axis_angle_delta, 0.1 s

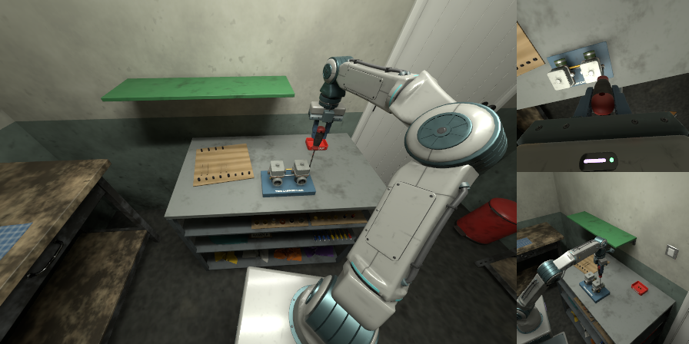R 597 2 290, -2 0 -100, 3 -100 -1, 31. Camera 3 160 672, 69 9 -72, 13 -99 0

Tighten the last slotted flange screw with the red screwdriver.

position: -0.1 0.0 -0.1; rotation: -0.01 -0.01 -1.00 28.7; gripper: 2.3
